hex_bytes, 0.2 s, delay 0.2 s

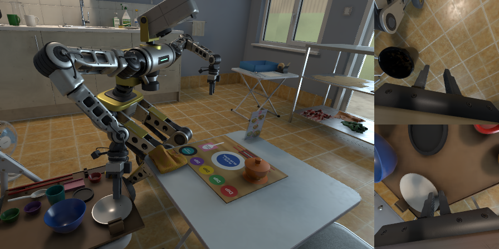R -218 552 608, 0 93 -36, -1 36 93, 12. L 180 415 1438, 0 100 0, 36 0 93, 36. Base. Camera 1012, 2 41 91, 100 -4 0

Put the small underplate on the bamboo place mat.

7FA7F17BA9B28067FEFFF800800800800800800AC5800800800
